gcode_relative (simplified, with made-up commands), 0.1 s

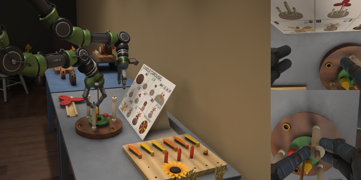R 456 159 163, -1 0 -100, -96 -27 1, 11, tips 0 -15 143, 12 14 145, -12 13 145. L 594 401 187, 0 -3 -100, 13 -99 3, 75, tips 0 47 145, 12 -46 147, -12 -45 147. Base. Camera 539 -1180 685, 7 95 -32, 100 -7 3

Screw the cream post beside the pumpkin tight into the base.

T1 G91 G1 X0.0 Y0.0 Z0.0 A0.1 B-0.2 C-11.9 S0.0
T1 M100 (thumb) 0.0 -6.8 2.8
T1 M100 (index) 0.0 5.7 1.9
T1 M100 (middle) 0.0 5.7 1.9
T2 G91 G1 X0.0 Y0.0 Z0.0 A0.0 B0.0 C0.0 S75.7
